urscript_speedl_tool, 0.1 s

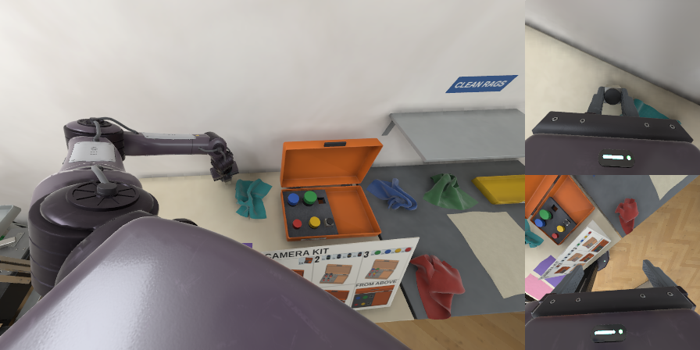R 463 196 25, 0 100 0, 85 0 -52, 110. L -174 692 477, -12 95 29, 92 0 39, 29. Base. Head 32 54. Camera 734, 0 81 58, 100 0 0

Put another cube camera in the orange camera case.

speedl(in_tool([0.000, 0.000, 0.000, 0.00, 0.00, 0.00]), a=5) # right
rq_move(0) # right
speedl(in_tool([-0.001, -0.009, -0.046, 0.00, 0.00, 0.00]), a=5) # left
rq_move(202) # left
set_base([0.000, 0.000, 0.00])
set_head([0.00, 0.00])
